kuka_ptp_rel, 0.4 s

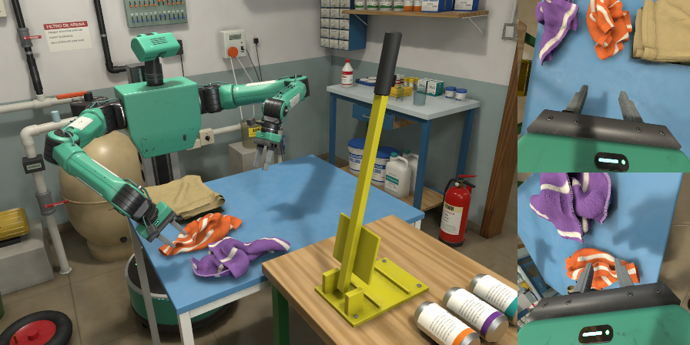R joints 94 29 -111 55 -40 68 8, 764 -178 895, -5 57 -82, 7 -82 -57, 40. L joints 102 50 -96 100 106 -66 -45, 634 194 1000, 17 -41 -90, -98 0 -18, 60. Torso joints 566. Base. Camera 1854 -438 1586, -81 41 -41, 47 88 -5

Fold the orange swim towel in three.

R: PTP_REL {A1 5.47, A2 -3.00, A3 -6.41, A4 3.89, A5 -8.04, A6 -0.55, A7 8.50}
